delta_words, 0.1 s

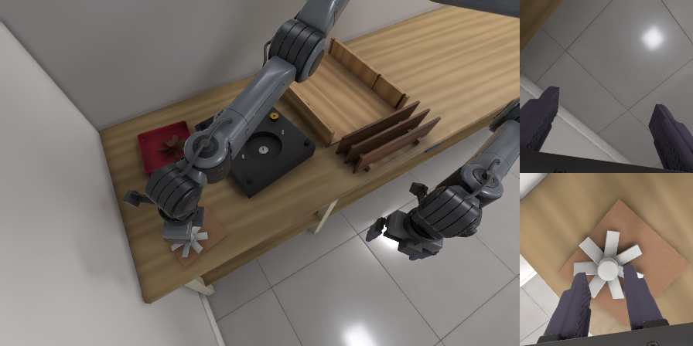R -185 554 181, -21 98 0, -2 0 100, 36. L 316 603 160, 0 100 0, 90 0 -43, 94. Base. Camera 628, -1 85 52, 100 1 0

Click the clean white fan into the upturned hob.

R left 3 down 17 L right 0 B500500500
